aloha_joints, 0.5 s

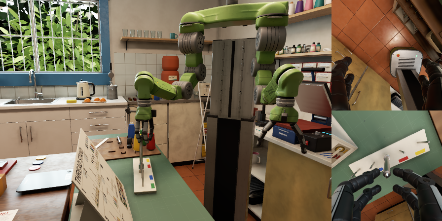R joints 8 -19 63 63 129 136 -73, 470 -249 177, 0 0 -100, -97 -24 0, 22, tips 18 -19 146, 18 19 147, -18 19 146, -18 -19 147. L joints 18 -40 66 89 65 -154 137, 358 288 207, 0 0 -100, 0 -100 0, 126, tips 18 74 147, 18 -74 147, -18 -74 147, -18 74 147. Torso joints 841. Base. Camera 1263 288 484, -86 -47 -18, -48 88 1
[0.314, -0.692, 1.147, 1.552, 1.134, -2.685, 2.391, 1.00, 0.018, 0.074, 0.147, 0.018, -0.074, 0.147, -0.018, -0.074, 0.147, -0.018, 0.074, 0.147, 0.134, -0.329, 1.106, 1.093, 2.247, 2.381, -1.277, 0.18, 0.018, -0.019, 0.146, 0.018, 0.019, 0.147, -0.018, 0.019, 0.146, -0.018, -0.019, 0.147, 0.841, 0.000, 0.000, 0.000]

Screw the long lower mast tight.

[0.314, -0.692, 1.147, 1.553, 1.134, -2.685, 2.391, 1.00, 0.018, 0.074, 0.147, 0.018, -0.074, 0.147, -0.018, -0.074, 0.147, -0.018, 0.074, 0.147, 0.135, -0.334, 1.111, 1.095, 2.246, 2.382, -1.293, 0.10, 0.018, -0.014, 0.146, 0.018, 0.014, 0.147, -0.018, 0.015, 0.146, -0.018, -0.014, 0.147, 0.841, 0.000, 0.000, 0.000]
